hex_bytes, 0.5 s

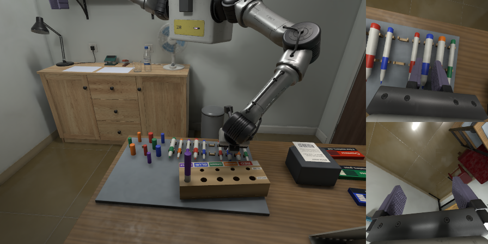R -532 -26 1027, 0 100 0, 71 0 -71, 94. L 172 430 638, 6 76 64, 100 0 -10, 22. Camera 1279, 0 47 88, 100 0 0

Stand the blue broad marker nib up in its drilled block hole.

80080080080080080000076A8088AB800800800C49
